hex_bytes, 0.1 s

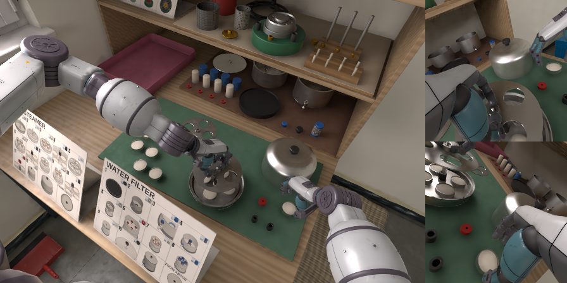R 318 849 416, -1 100 0, -22 0 98, 70, tips 21 13 154, 34 102 155, 9 103 154. L 47 790 512, 17 97 -15, -74 3 -67, 7, tips 24 -38 133, 27 -75 135, 9 -56 78. Base. Camera 926, 3 77 63, 100 -3 0

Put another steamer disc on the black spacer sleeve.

8008008008008008006928008008008008008008008008007E080388A8038007F2FFF800800800800800800800800800800800800
